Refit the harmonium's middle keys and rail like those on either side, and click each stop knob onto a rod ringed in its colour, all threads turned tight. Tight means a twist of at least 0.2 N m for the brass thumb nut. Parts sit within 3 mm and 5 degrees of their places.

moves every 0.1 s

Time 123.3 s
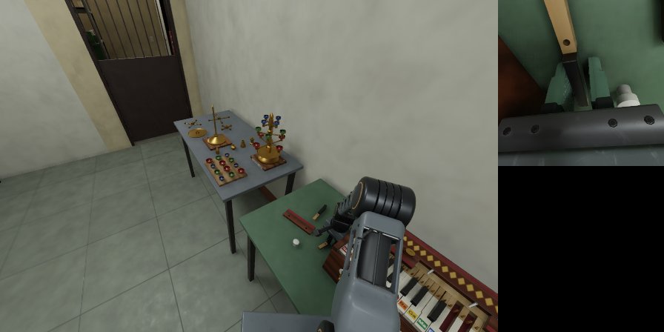C538 R594697363500600500456500590017e573578318

hold
hold
R500499500
R500495500
R500492500
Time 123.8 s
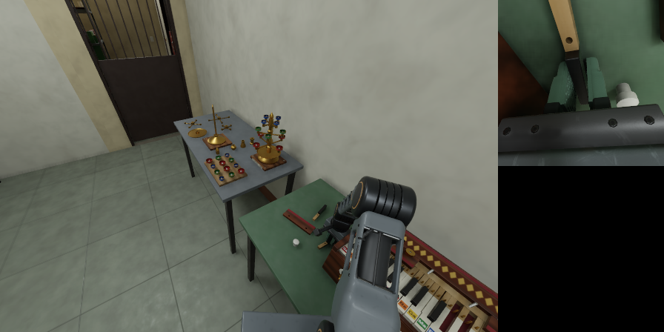C538 R594696363500600500456500590016e573578318

R500492500
R500495500
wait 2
R500500500500500500484
hold
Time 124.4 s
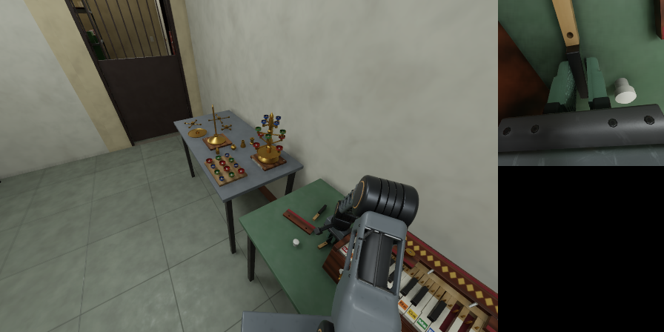C538 R594694363500600500456500590016e573576317

hold
hold
hold
hold
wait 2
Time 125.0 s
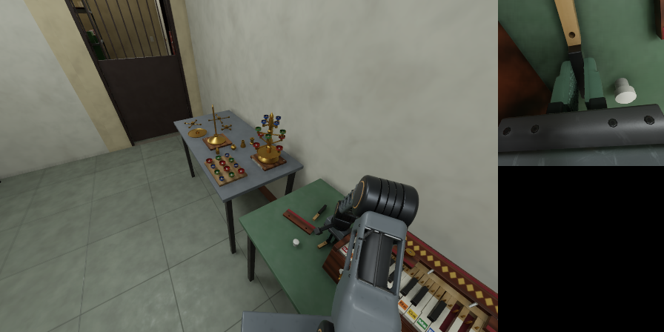C538 R594694363500600500456500590011e573576317

R500487500
R500472500
R500455500
R500446499
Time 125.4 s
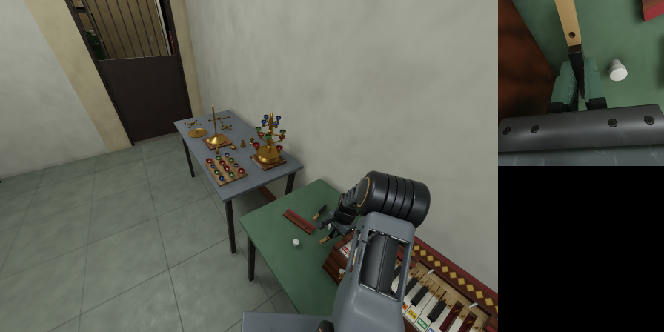C538 R594681363500600500456500590011e570569313

R500440499
R501438498500501500500
R503438493500507500500
R506439487500514500500
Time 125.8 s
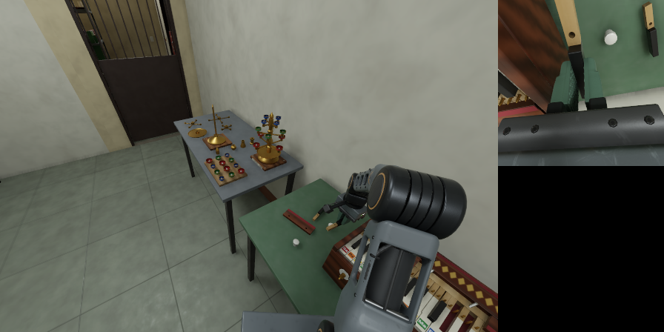C538 R595658362500600501459500591011e565556301

R510444479499522500500
R513452474499529501500
R516468468500535501500
R518485464500540500500
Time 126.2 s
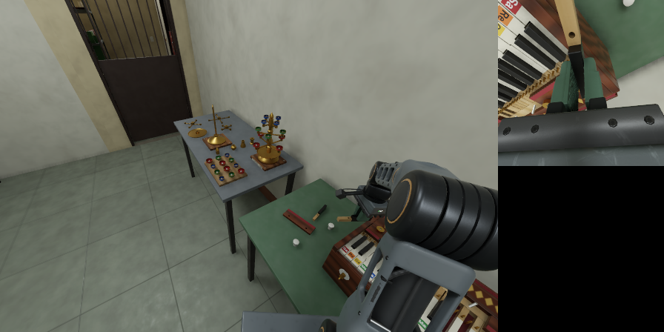C538 R601637350500600501505499600011e562548287

R519496462500542500500
R519499462500543500500
R518500462500542500500
R518501462499542500500
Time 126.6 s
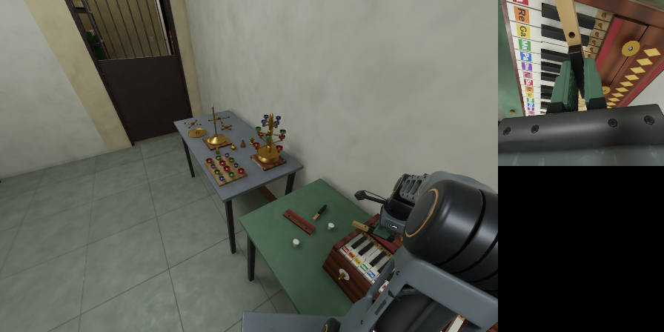C538 R609637334500600501562499578011e561545278

R519501462499542500500
R519500462500541500500
R519500462500542500500
R518500462500542500500
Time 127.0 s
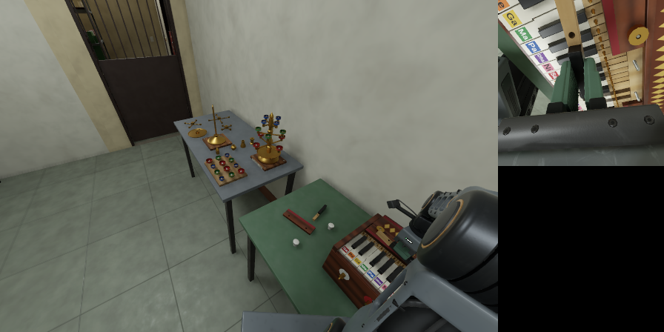C538 R617637318500600500596500528011e561543272

R518500462500542500500
R519500462500542500500
R519500462500542500500
R518500462499542500500
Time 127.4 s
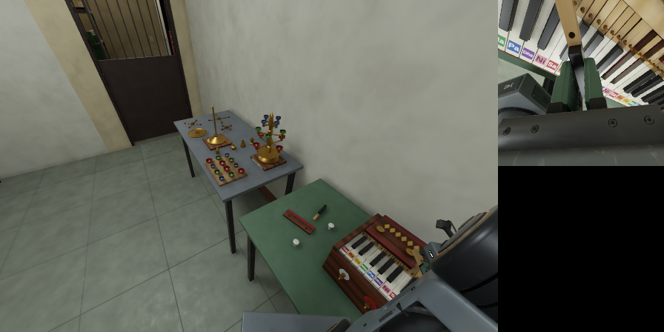C538 R625637302500600501594501467011e561542267

R518499463499541500500
R518501463500541500500
R517510465500539500500
R515519470499533500500
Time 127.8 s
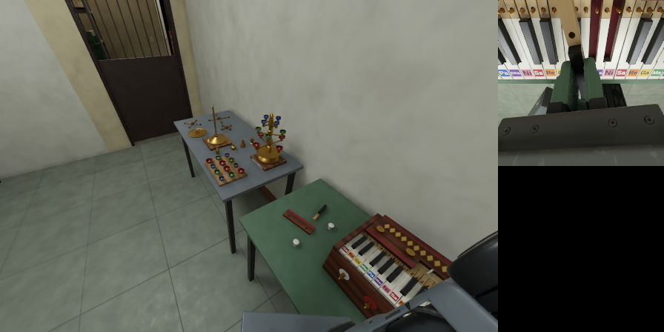C538 R632640287499600500561501421011e564543265

R509527482499520500500
R504529493500508499500
R500520499
hold
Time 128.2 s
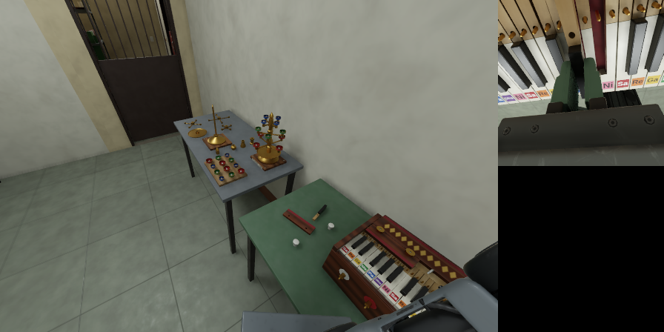C538 R634649283500600500551500414011e570545265

hold
hold
hold
R500502501500500501500
R500504501
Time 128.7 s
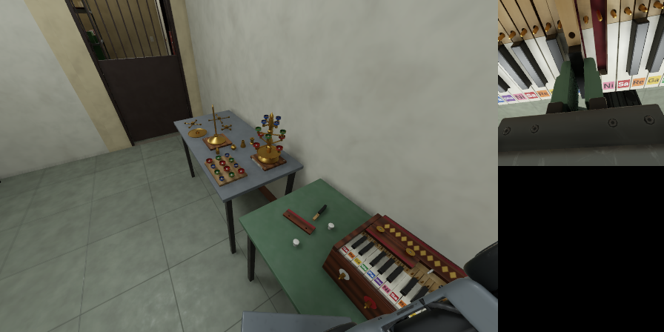C538 R634649284500600500551500414011e571545265

R500505500
R500505500
R500505500
R500506500
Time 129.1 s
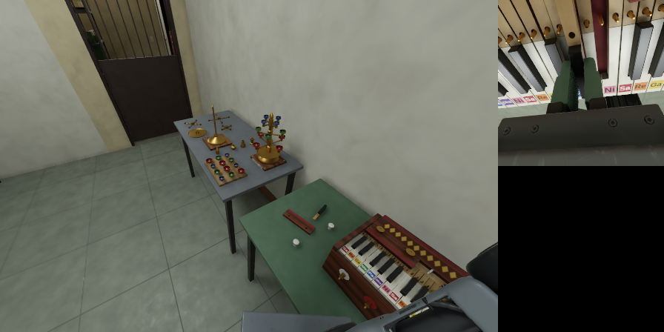C538 R634652284499600500551500414011e572546266

R500506500
R500505500
R500505500
R500505500
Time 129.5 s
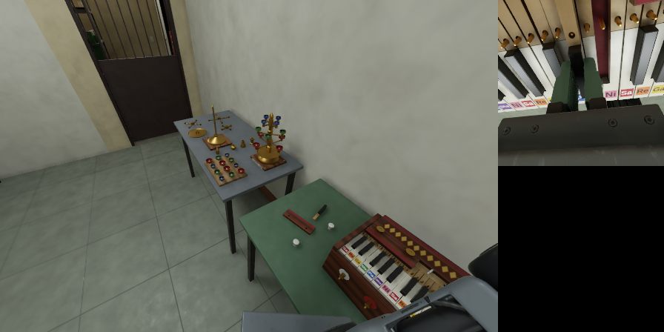C538 R634654284499600500551500414011e574546266

R500506500
R500506500
R500506500
R501505500
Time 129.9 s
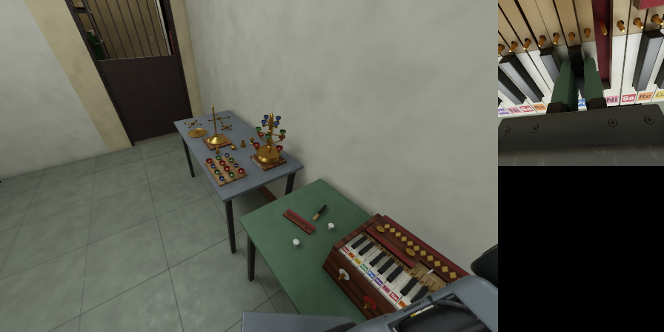C538 R634656284499600500551500414011e575547267

hold
hold
R501500500500500500510
R501500500500500500506
hold
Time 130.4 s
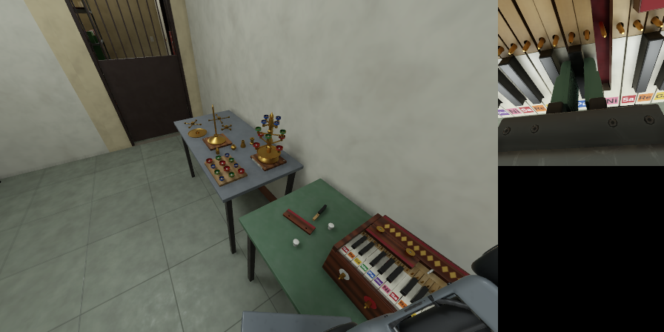C538 R634657284499600500551500414011e576547267

hold
hold
hold
hold
R499488501
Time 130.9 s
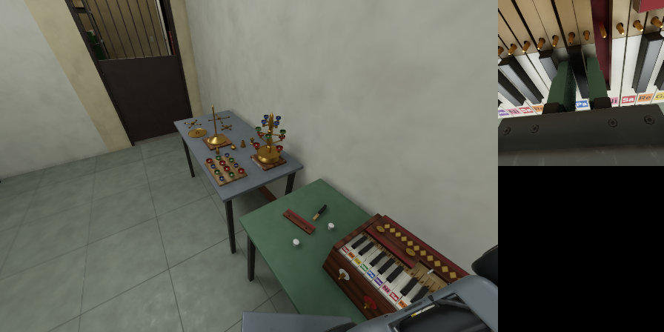C538 R634657283499600500551500414017e576547267

R498478506500500499523
R491479523500499499500
R484488540500497500500
R479494551500497501500
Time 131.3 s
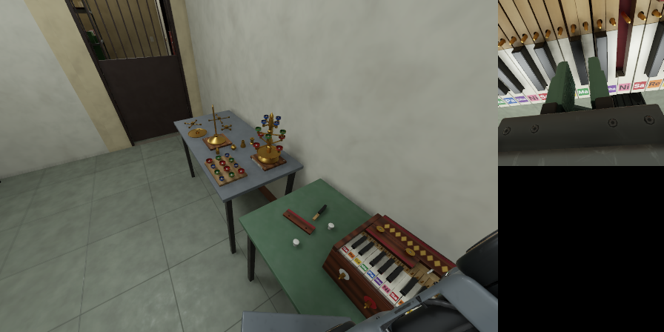C538 R630650292500600500552500415024e570545268

R477495556501497500500
R476496558501497500500
R477497558501497500500
R477497558500497500500
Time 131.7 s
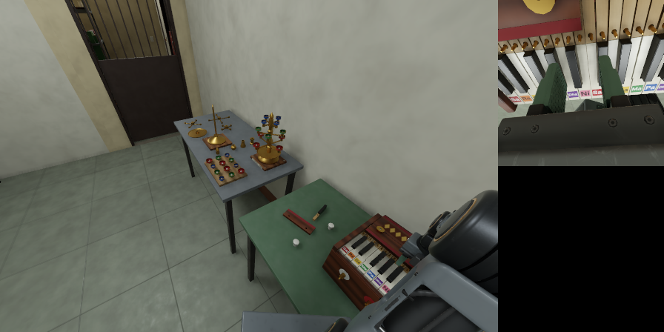C538 R621648316500600500556500417040e567545275

R476497558500497500500
R476498557501497500500
R477499557501497501500
R477499558501497501500
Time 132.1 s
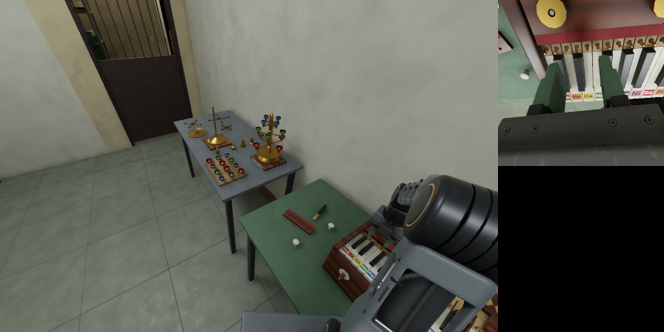C538 R612647337500600500559500419040e567548285

R477501558500497500500
R477507557500497500500
R478516555501497500500
R480528551501497500500
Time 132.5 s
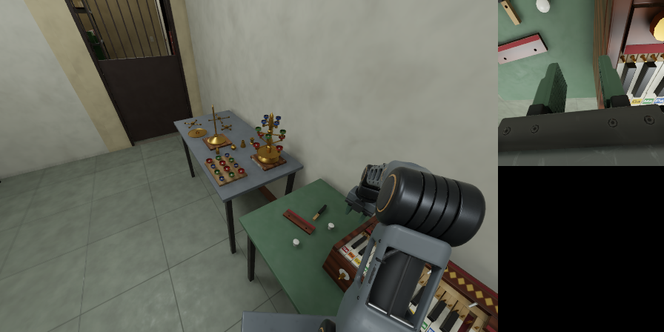C538 R601650363500600499563500422040e566556299

R482537545501497500500
R483543543
R484545542501498500500
R484545541500498500500
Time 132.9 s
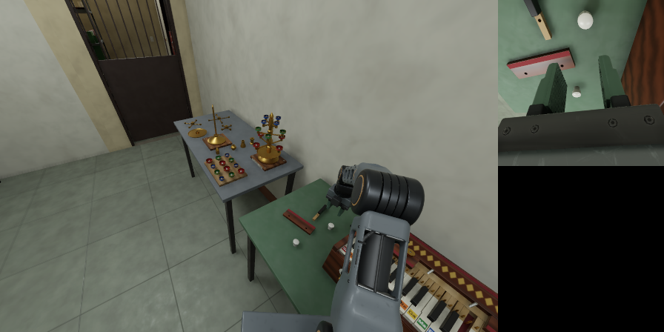C538 R593666381500600500565500424040e567570315

R485542539500498500500
R487535532501498500500
R491526523
R495514512501499500500
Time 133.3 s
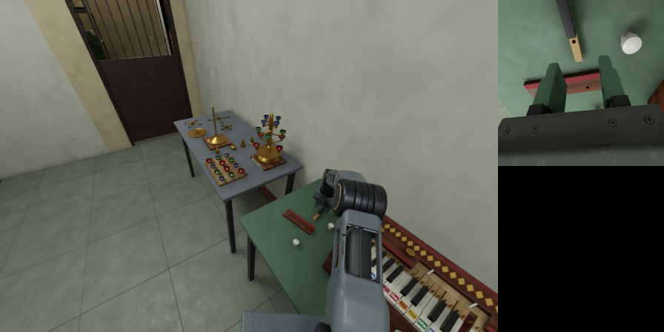C538 R588680395500600500567500426040e566586326

hold
R500501501
hold
hold
